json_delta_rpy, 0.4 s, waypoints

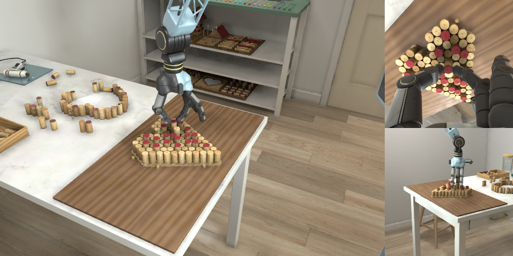R 682 -364 109, 0 0 -100, -87 -50 0, 17, tips 0 -22 176, 30 103 173, 0 18 178, -30 94 176. Camera 534 640 722, 7 -84 -54, -99 -10 2

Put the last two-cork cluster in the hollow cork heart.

{"arm": {"position": {"x": -0.6, "y": 0.0, "z": -24.9}, "rotation": {"roll": -0.4, "pitch": -0.3, "yaw": 0.5}, "grip": 0.01, "thumb": {"thumb_x": 0.0, "thumb_y": 2.0, "thumb_z": -1.0}, "index": {"index_x": 0.0, "index_y": 1.0, "index_z": -1.0}, "middle": {"middle_x": 0.0, "middle_y": -2.0, "middle_z": -1.0}, "ring": {"ring_x": 0.0, "ring_y": 0.1, "ring_z": -0.1}}}
